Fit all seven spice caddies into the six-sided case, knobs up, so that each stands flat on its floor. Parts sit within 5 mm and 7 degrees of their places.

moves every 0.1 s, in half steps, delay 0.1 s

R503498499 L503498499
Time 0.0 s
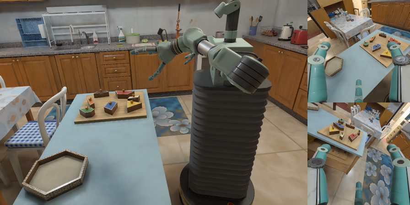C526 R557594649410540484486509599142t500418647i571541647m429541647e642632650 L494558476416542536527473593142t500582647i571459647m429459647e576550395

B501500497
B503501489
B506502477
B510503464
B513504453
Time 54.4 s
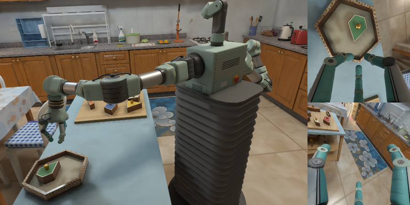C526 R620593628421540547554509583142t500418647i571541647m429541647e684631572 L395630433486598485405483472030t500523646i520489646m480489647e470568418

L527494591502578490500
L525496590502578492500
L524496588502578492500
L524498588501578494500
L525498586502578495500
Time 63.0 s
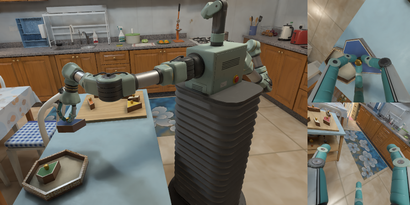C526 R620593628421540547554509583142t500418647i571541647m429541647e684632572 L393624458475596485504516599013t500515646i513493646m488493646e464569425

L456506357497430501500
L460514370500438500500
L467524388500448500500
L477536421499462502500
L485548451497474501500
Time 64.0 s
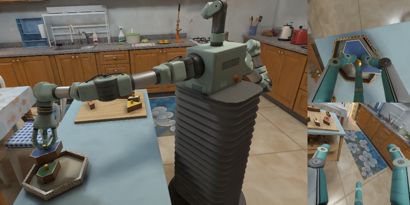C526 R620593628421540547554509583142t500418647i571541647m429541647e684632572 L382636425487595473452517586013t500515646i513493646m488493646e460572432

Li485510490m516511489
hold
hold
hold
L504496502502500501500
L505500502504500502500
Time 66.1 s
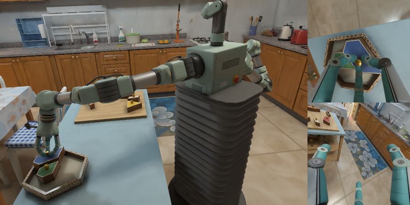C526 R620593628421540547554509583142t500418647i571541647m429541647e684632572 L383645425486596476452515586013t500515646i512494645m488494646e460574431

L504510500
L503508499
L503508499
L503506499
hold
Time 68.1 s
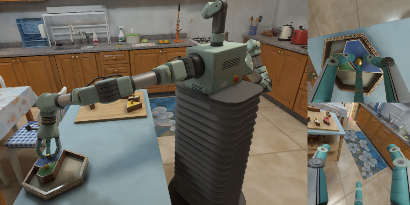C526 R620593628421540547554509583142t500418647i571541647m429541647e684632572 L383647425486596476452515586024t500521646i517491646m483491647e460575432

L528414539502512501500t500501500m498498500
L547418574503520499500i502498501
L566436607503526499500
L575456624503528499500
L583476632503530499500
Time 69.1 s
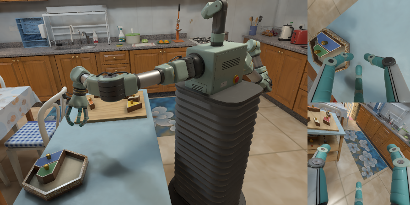C526 R620593628421540547554509583142t500418647i571541647m429541647e684632572 L407630466478596484486513598030t500523646i520488647m480489646e466568422

L584498635503536499500
L582498634502538501500
L584498635502538501500
L584498635501538503500e454518578
L584498635501536503500e453516588
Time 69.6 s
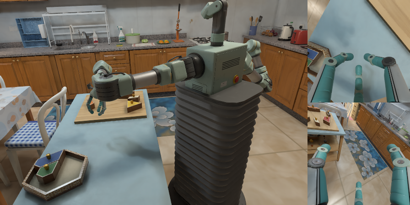C526 R620593628421540547554509583142t500418647i571541647m429541647e684632572 L426630498474596492515512598030t500523646i520488647m480489646e458573434

L581496636500536504500
L582496634500536504500
L582498634500536504500
L582498634500534504500
L582500634498534505500
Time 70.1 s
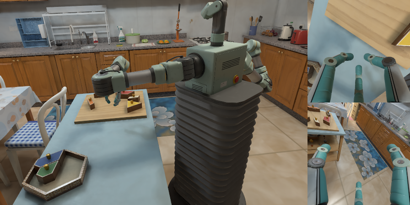C526 R620593628421540547554509583142t500418647i571541647m429541647e684632572 L441630524470595499537513592030t500523646i520488647m480489646e451575452

L582504634498532505500
L583510632499530506500e489496653
L575520620500526504500e500492641
L564530602500524504500e506484622
L546534574500518504500e507490587
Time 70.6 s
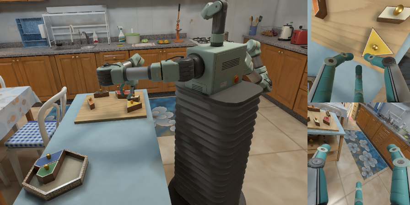C526 R621594628421540547554509583142t500418647i571541647m429541647e684632572 L457632551467594504555516582030t500523646i520488647m480489646e447576483

L528534544501512503500e507496556
L513526519500506500500
L505514504500504500500
L503508499
hold
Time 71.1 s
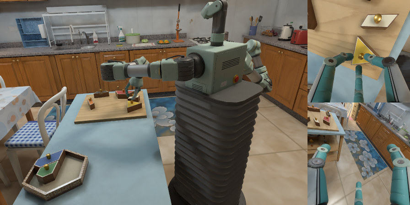C526 R621594628421540547554509583142t500418647i571541647m429541647e684632572 L462638559465594506561518577030t500523646i520488647m480489646e448575495

hold
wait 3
L497498497
hold
hold
hold
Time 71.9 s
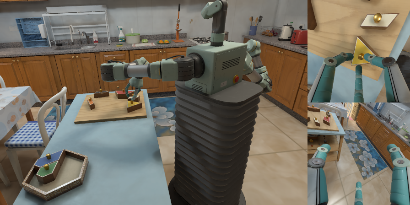C526 R621594628421540547554509583142t500418647i571541647m429541647e684632572 L462639559465594506561517577030t500523646i520488647m480489646e448575495

L500506496
L498518495
L498532495
L497542497t500497500i496502500m503502500
L499540497t500489500i489506500m510506500
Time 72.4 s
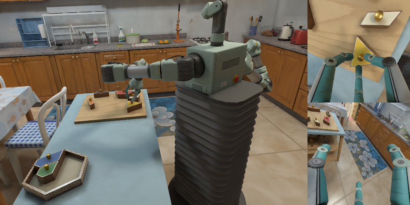C526 R621594628421540547554509583142t500418647i571541647m429541647e684632572 L462642559465594506561518577030t500523646i520488647m480489646e448577495

L499534497t500489500
Lt500498499i496503498m504502498
Lt500495497i492505494m508504495
Lt500490493i485509489m514509490
L501500498t500487493i482510489m516510490
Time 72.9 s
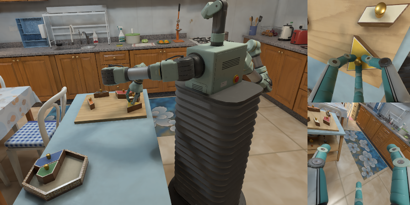C526 R621594628421540547554509583142t500418647i571541647m429541647e684632572 L461647559465594506561518577014t500515646i513492646m487492645e448581495

L501500498i483509490
L501498498
L501492498
L501482498
L501460498
L501438498
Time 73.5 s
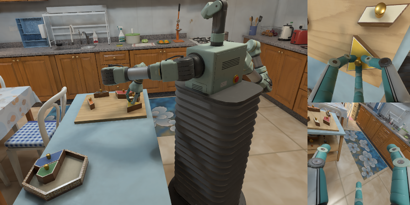C526 R621594628421540547554509583142t500418647i571541647m429541647e684632572 L461647559466594506561518577013t500515645i512493645m488493645e448580495

L501420498t500491496i487508493m512508493
L501414498t500490495i486508492m513508492
L501426498t500488494i485509490m515509491
L501444498
L502466496i485509491
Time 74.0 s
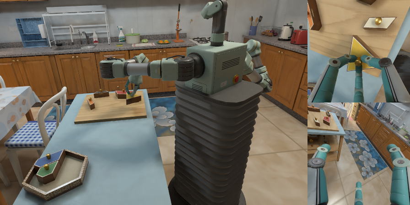C526 R621594628421540547554509583142t500418647i571541647m429541647e684632572 L461632559465594507561517577013t500515645i512493645m487493645e448571494

L499478497m515509491
hold
hold
hold
hold
L497488488501500498500
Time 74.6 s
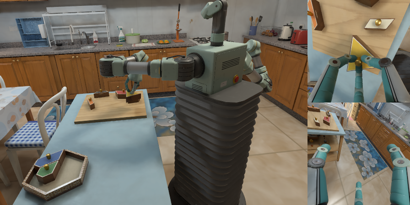C526 R621594628421540547554509583142t500418647i571541647m429541647e684632572 L461629559465594506561517577013t500515645i512493645m487493645e448568494

L491480476
L481476450499500497500
L471476423500500496500
L459482393498500495500
L451484372499500493500
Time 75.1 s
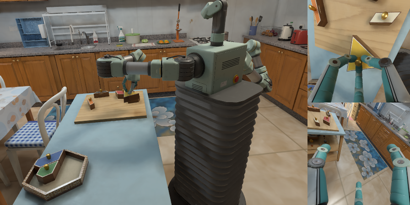C526 R621594628421540547554509583142t500418647i571541647m429541647e684632572 L458625551467594506562516577013t500515645i512493645m487493645e447567486

L446490359497502492500
L444494353498502490500
L444496353
L444496353
L444496353m514510491
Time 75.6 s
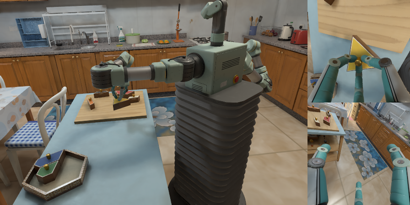C526 R620593628421540547554509584142t500418647i571541647m429541647e684632572 L446624522473596506563514576013t500515645i512493645m487493645e450567452

L444496353
L444496353
L445496352500502500500
L446496352
L446496352
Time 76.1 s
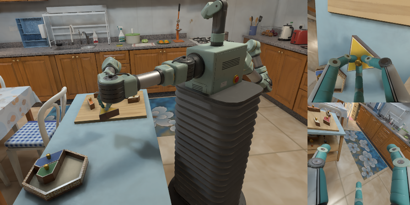C526 R620593628421540547554509583142t500418647i571541647m429541647e684632572 L434624491473596506564513576013t500515645i512493645m487494645e466570422

L446496354t500487493i486508492e580508426
L444496353e576508436
L444496353e564510450
L444498353e559506457
L446498352497502501500e548504467
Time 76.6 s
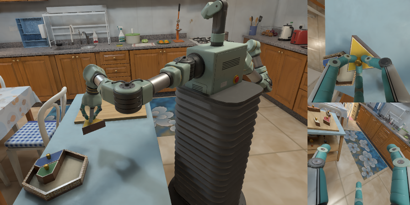C526 R620593628421540547554509583142t500418647i571541647m429541647e684632572 L422624461474596506564513575013t500515645i512493645m487494645e483571406

L446498354e538500475
L448502358e525500485
L450508363e516498490
L455516376e506500496
L462526395e502506501
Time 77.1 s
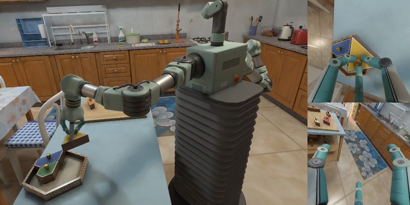C526 R620593628421540547554509584142t500418647i571541647m429541647e684631572 L410626431474596506565513575013t500515645i512493645m487494645e491572401

L474536427i487509492e497514503
L485546456
L494548480
L499538493500500500500
L501522498
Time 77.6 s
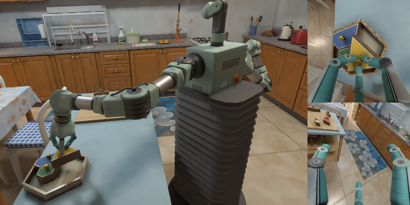C526 R620593628421540547554509583142t500418647i571541647m429541647e684632572 L405635418474596506565513575013t500515645i512493645m487494645e490574401

L502510501
hold
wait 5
L504496500
L505496502
hold
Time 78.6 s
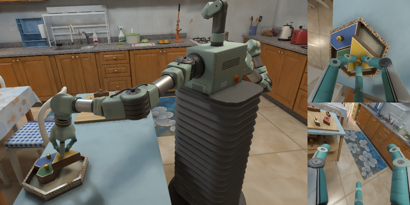C526 R620593628421540547554509583142t500418647i571541647m429541647e684632572 L405637418474596506565513575013t500515645i512493645m487494645e490575401

hold
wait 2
L504500500500504500500
L504504500500506500500
L504508500
L503508499
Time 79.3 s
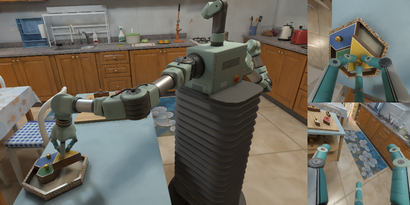C526 R620593628421540547554509583142t500418647i571541647m429541647e684632572 L406638418474596506566513574013t500515645i512493645m487494645e490575401

L500508500t500486493i488509493
L497508501
L497508501
L497510501
L500510500
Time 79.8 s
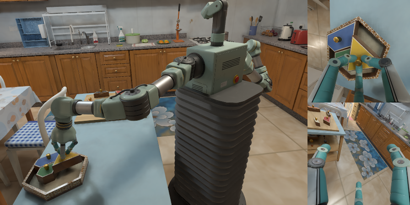C526 R620593628421540547554509583142t500418647i571541647m429541647e684632572 L405641418474596506567513573013t500515645i512493645m487494645e489576402

L500510500499500502500
L503510499
L503510499
L503510499
L503510499
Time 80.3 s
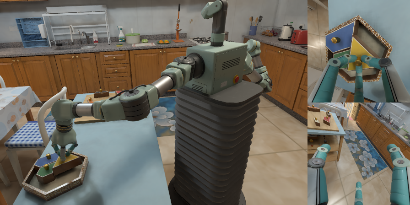C526 R620593628421540547554509583142t500418647i571541647m429541647e684632572 L405644418473596506567514573013t500515645i512493645m487494645e489576402

L502510501
L502510501e502512501
L502510501
L504510500
L504510500
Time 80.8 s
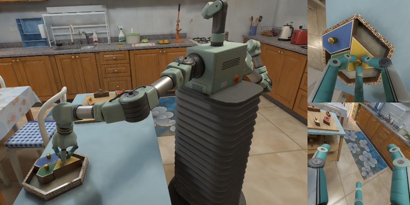C526 R620593628421540547554509583142t500418647i571541647m429541647e684632572 L405647418473596506567514573013t500515645i512493645m487494645e489578402

L504510500
L502506501
hold
hold
hold
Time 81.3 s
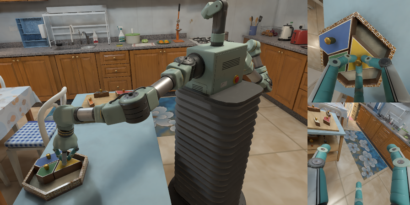C526 R620593628421540547554509583142t500418647i571541647m429541647e684632572 L405649418473596506567514573013t500515645i512493645m487493645e489579403

Lt500489494i491507495m510508494
Lt500496498i497502498m504503498
Lt500501500i501500500m499500500
Lt500502500i502499500m498499500
Lt500503500i502499500m498499500
Lt500502500
L502496501
L502484501
L502466501t500504500i502499500m498499500
L504440506t500502500
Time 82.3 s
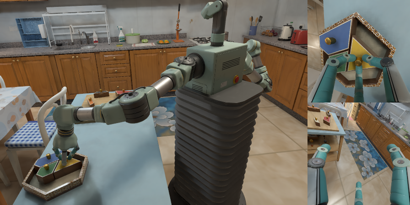C526 R620593628421540547554509583142t500418647i571541647m429541647e684632572 L405648418473596506567514573019t500518645i515492646m484492645e488579403

L506418520502502501500t500502500i503498500m497498500
L514414557502504501500t500502501i503498501m497498501e502476496
L520422597i503498501e495484502
L524442630501506503500t500502501m498498501e485490509
L528462647501506503500e472494518
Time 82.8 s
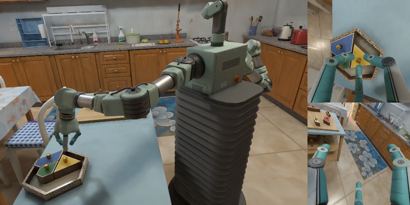C526 R621593628421540547554509583142t500418647i571541647m429541647e684632572 L407633429473596508568514572027t500522646i519489646m481490646e489574402

L530478652501508503500i501499500e465496524
L530488656502508501500t500501500e451496535
L531494655502508501500e447494539
L530496656502508501500e437494551
L531498655501508503500
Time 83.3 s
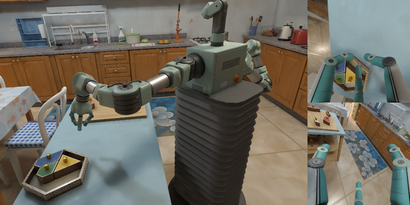C526 R620593628421540547554509583142t500418647i571541647m429541647e684632572 L412630461472596509572515568030t500523646i520489646m480489646e482573407

L531498655503508503500
L531498655503508503500
L531496655504508502500
L531496655502508501500
L531496655502508501500
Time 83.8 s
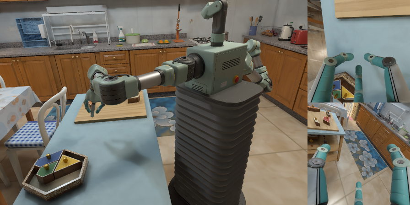C526 R620593628421540547554509583142t500418647i571541647m429541647e684632572 L418630493471595512575515564030t500523646i520488646m480489646e467571421

L531498655503508503500
Re500498500 L531498655503508503500e437484623
L531498653503508503500
L531496653503508503500
L531496655503508503500
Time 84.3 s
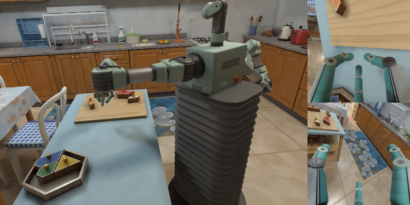C526 R620593628421540547554509583142t500418647i571541647m429541647e684632572 L424630526470594514578516560030t500523646i520488646m480489646e453568445

L531498655501508503500
L531498655501508503500
L531496655503508503500
L530496652503508503500
L530496652503508503500
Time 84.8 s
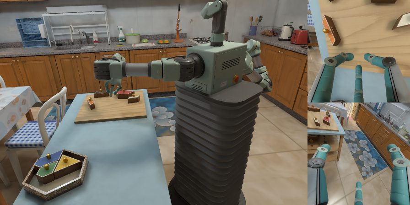C526 R620594628421540547554509583142t500418647i571541647m429541647e684632572 L430630559469594517581517556030t500523646i520488646m480489646e446567476

L530500652503508503500
L531500655503506503500
L530506652503506503500
L529512648503506503500
L526522631501506503500
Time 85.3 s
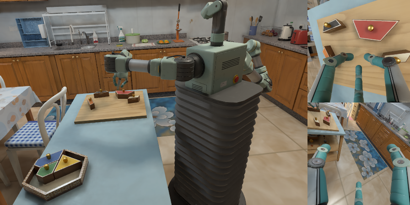C526 R621594628421540547554509583142t500418647i571541647m429541647e684632572 L436631591468593519583518552030t500523646i520488646m480489646e451567507

L521530608501506503500
L513534572
L509532539
L502522514
L500512504
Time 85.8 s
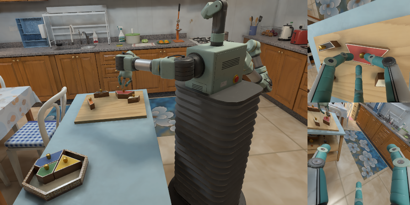C526 R621594628421540547554509583142t500418647i571541647m429541647e684632572 L440637610468592520585519549030t500523646i520488646m480489646e460572528

hold
hold
hold
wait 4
L500498496
L499498493
